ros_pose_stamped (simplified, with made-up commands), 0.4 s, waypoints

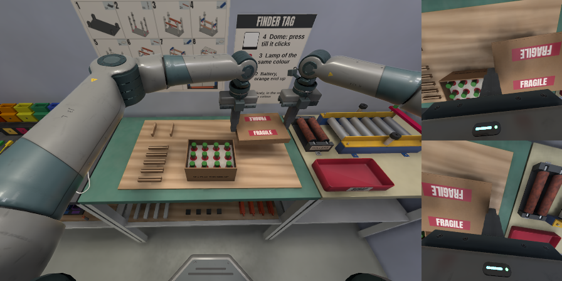R 642 -321 142, 1 0 -100, 5 -100 0, 0. L 630 -97 142, 1 0 -100, 6 -100 0, 0. Base. Head 0 48. Camera 136 -2 613, 67 0 -74, 0 -100 0
right_pose: {position: {x: 0.6418, y: -0.3209, z: 0.1422}, orientation: {x: 1.000, y: 0.026, z: 0.004, w: 0.002}}
right_gripper: {position: 0.0000}
left_pose: {position: {x: 0.6296, y: -0.0967, z: 0.1424}, orientation: {x: -1.000, y: -0.029, z: -0.006, w: 0.001}}
left_gripper: {position: 0.0000}
base: {forward: 0.0000, left: 0.0000, turn_left: 0.000}
head: {pan: 0.000, tilt: 0.833}

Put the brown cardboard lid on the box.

right_pose: {position: {x: 0.5930, y: -0.2327, z: 0.1440}, orientation: {x: 1.000, y: 0.017, z: -0.001, w: -0.003}}
right_gripper: {position: 0.0005}
left_pose: {position: {x: 0.5863, y: -0.0118, z: 0.1438}, orientation: {x: -1.000, y: -0.017, z: 0.000, w: 0.001}}
